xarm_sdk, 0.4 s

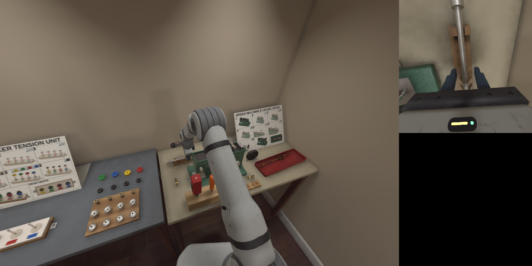R 679 203 45, 18 5 -98, 94 27 19, 40. Base. Camera 10 147 767, 79 -3 -62, -4 -100 0
arm.set_servo_cartesian([678.5, 203.5, 45.2, 169.3, 0.0, 106.1])
arm.set_gripper_position(312)
base.move(0.0, 0.0, 0.0)

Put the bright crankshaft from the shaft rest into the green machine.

arm.set_servo_cartesian([678.1, 203.4, 33.1, 169.1, 0.1, 106.1])
